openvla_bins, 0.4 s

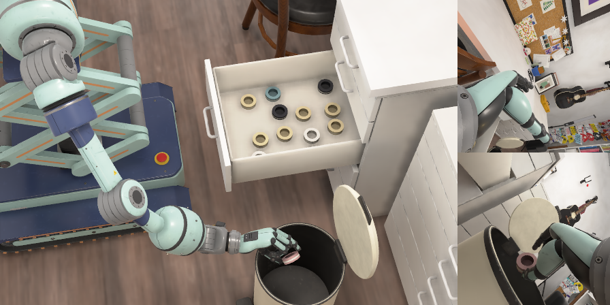R 158 274 1915, 75 57 35, 66 -57 -49, 33, tips 16 13 126, 16 81 127, 5 42 89, -11 36 73. L 32 -552 1704, 43 69 -58, -89 22 -40, 96, tips 15 12 123, 21 -106 124, 4 -106 125, -13 -107 122. Camera 1812, -1 -50 -87

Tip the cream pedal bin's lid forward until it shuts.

128 128 128 128 128 128 255 128 115 126 132 139 126 128 165 138 127 177 147 128 128 128 128 128 128 255 128 128 128 128 128 128 128 128 128 128 128 128
